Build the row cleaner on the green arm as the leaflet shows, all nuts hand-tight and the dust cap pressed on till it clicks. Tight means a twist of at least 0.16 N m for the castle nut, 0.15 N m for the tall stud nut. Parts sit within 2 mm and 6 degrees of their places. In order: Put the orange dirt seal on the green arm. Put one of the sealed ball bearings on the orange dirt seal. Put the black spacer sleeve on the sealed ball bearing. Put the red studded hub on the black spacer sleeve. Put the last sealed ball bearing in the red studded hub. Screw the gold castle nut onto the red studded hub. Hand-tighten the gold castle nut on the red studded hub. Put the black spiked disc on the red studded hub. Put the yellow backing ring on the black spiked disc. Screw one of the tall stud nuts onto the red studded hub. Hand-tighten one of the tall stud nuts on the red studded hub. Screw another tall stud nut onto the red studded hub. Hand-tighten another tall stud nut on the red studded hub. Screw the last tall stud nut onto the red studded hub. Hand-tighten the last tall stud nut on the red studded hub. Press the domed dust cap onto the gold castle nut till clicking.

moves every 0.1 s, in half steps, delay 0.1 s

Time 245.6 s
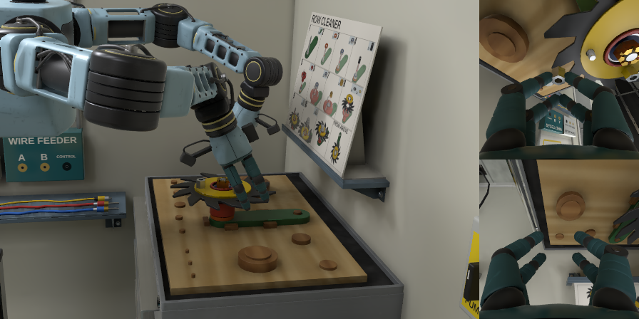C517 R511596506541591508480500598042t519471631i519529631m481528631r481471631e468535429 L498602587465593514466501406013t519514631i519484631m481495628r481506628e457532625

L490476431498422502500i502520491
L492484458498452502500i502520491
Li502520491
Li502520491
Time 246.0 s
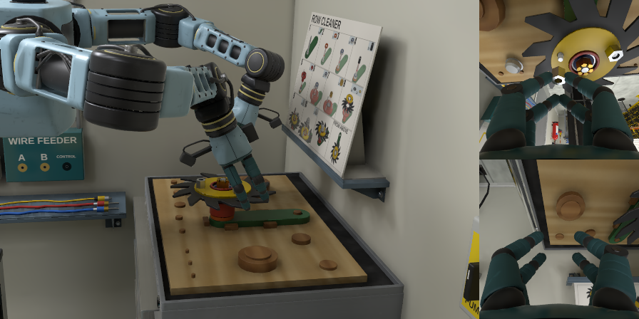C517 R511596506541591508480500598042t519471631i519529631m481528631r481471631e468535429 L496598575462592497509501400013t519514631i519484631m481495628r481506628e458532623

Li502520491
Li502520491
Li503520491
Li503520491
Li503520491
Li503520491
Lt499488495i503520491
Li503520491
Li503520491
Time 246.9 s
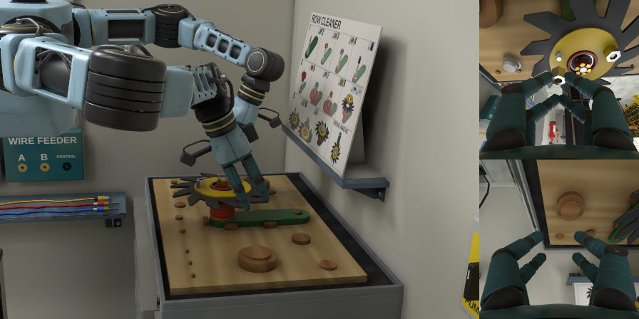C517 R511596506541591508480500598042t519471631i519529631m481528631r481471631e468535429 L496598575462592496510500400013t519514631i519484631m481495628r481506628e458532624

Li503520491
Li503520491
L498508502i503520491
L500522502500500498500i503520491
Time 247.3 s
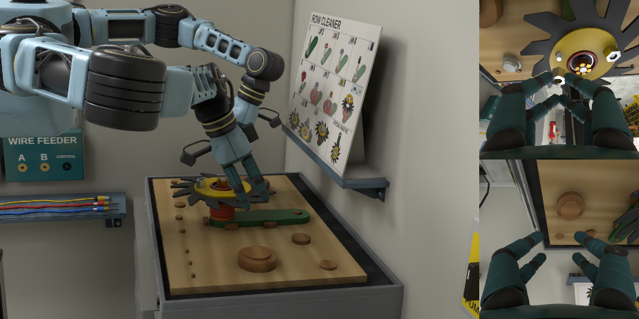C517 R511596506541591508480500598042t519471631i519529631m481528631r481471631e468535429 L496598575462592496510500400013t518514631i519484631m481495628r481506628e458532624

L500532502i503520491
L500534502i503520491
L500530500i503520491
L498522502i503520491
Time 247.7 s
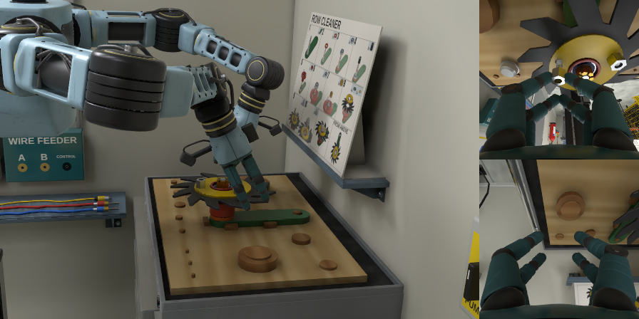C517 R511596506541591508480500598042t519471631i519529631m481528631r481471631e468535429 L497604575462593497510500400013t518514631i519484631m481495628r481506628e458534623

L498518502i503520491
L498516502i503520491
L498512502i503520491
L496506501i503520491
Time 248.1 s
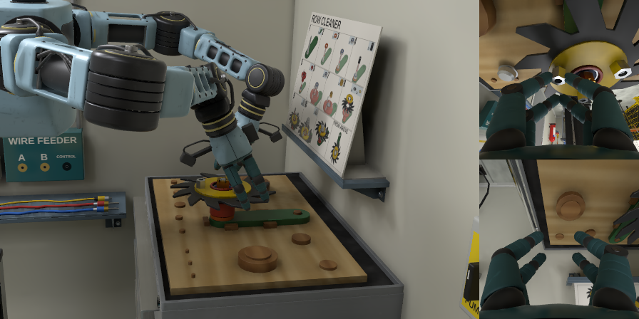C517 R511596506541591508480500598042t519471631i519529631m481528631r481471631e468535429 L497607575462593497510500400013t518514631i519484631m481495628r481506628e459536622

Li503520491
Li503520491
Li503520491
Li503520491
L495502503500524500500i503520491
L494502507500568500500i503520491e512496472
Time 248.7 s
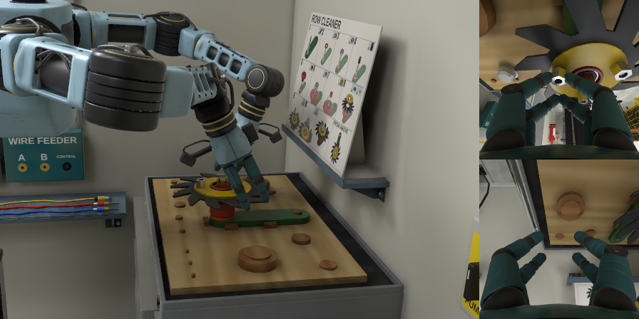C517 R511596506541591508480500598042t519471631i519529631m481528631r481471631e468535429 L497607575463593497510500401013t518514631i519484631m481495628r481506628e459536622

L496502511500606500500i503520491e519490459
L497502514502628502500i502520491e512486464
L500502512502634502500i502520491e510486473
L502502513502636502500i502520491e506480483
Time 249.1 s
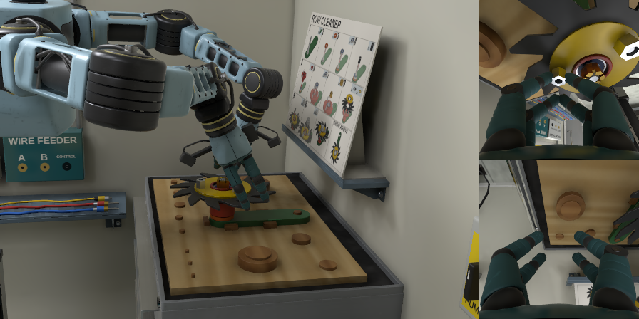C517 R511596506541591508480500598042t519471631i519529631m481528631r481471631e468535429 L497607577467593516459501409013t518514631i519485630m481495628r481506628e461535617

L503502513502636500500i502520491
L506502511502636500500i502520491
L506502509502636500500i502520491
L509502508502634500500i502520491e489476526
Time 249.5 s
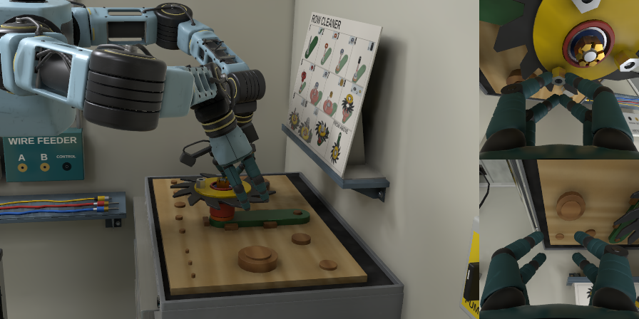C517 R511596506541591508480500598042t519471631i519529631m481528631r481471631e468535429 L499607578486593535409501459013t518514630i519485630m481495628r481506628e461531617

L509502504502634500500i502520491e483470535
L510502502502634500500i502520491e480472539
L508502500502636500500i502520491e471476551
L509502498502636500500i502520491e466482558
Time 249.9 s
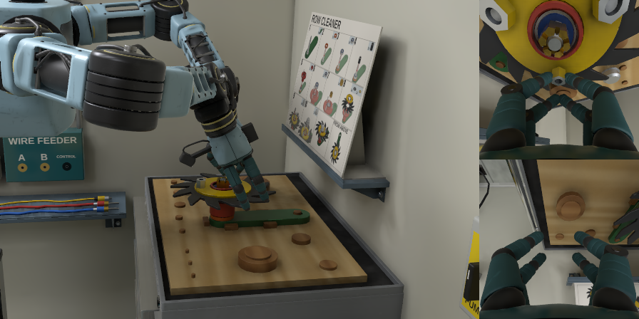C517 R511596506541591508480500598042t519471631i519529631m481528631r481471631e468535429 L502607578519592533412501548013t518514630i519485630m481495628r481506628e458526623

L507502495502636500500i502520491e461484559
L505502495502636500500i502520491
L502502492502636500500i502520491
L500502492502636500500i502520491e462492545
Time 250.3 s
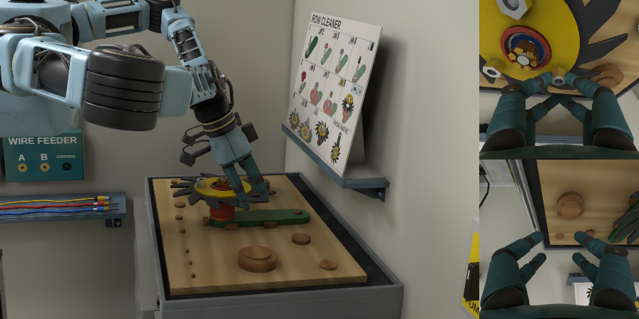C517 R511596506541591508480500598042t519471631i519529631m481528631r481471631e468535429 L503608577537592509476500597013t518514630i519485630m481495628r481506628e452523633

L498502491502634498500i502520491
L495502493500634498500i502520491
L495502493500634498500i502520491
L493502494500636500500t501488496i502520491
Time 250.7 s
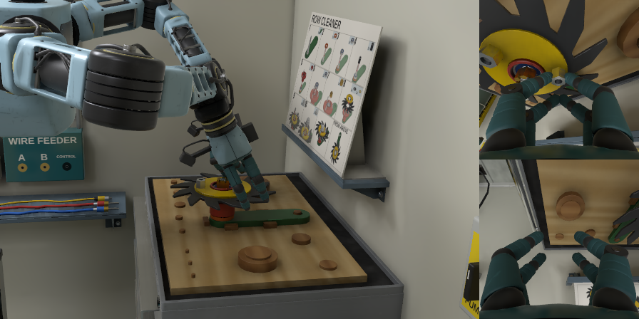C517 R511596506541591508480500598042t519471631i519529631m481528631r481471631e468535429 L503608574532593480555499584013t518514630i519484630m481495628r481506628e445522640

L493502494498624500500i502520491
L493502496496602499500i502520491
L492502498496570499500i502520491e512524490
L496502499498538498500t500489496i502521491e507510493
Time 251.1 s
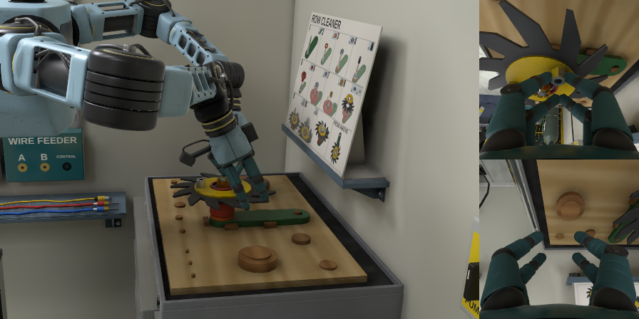C517 R511596506542591508480500598042t519471631i519529631m481528631r481471631e468535429 L502608573511593465595500530013t518513631i519484630m481495628r481506628e445528642

Li502521491
Li502521491
Li502521491
Li502521491
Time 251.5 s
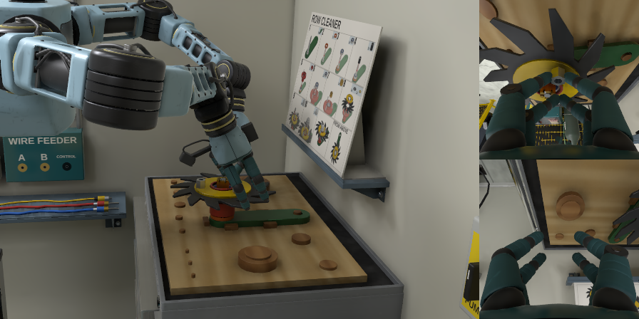C517 R511596506542591508480500598042t519471631i519529631m481528631r481471631e468535429 L501608572504593462600499508013t518513631i519484630m481495628r481506628e446529641

L498500500i502521491
Li502521491
Li502521491
Li502521491
Lt500493498i502513496m500507497r500493497
Lt500499500i500502500m500501500r500499500
Lt500502500i500498500m500498500r500502500
Lt500504500i500496500m500496500r500504500
L498500500t500504500i500496500m500496500r500504500
Lr500503500
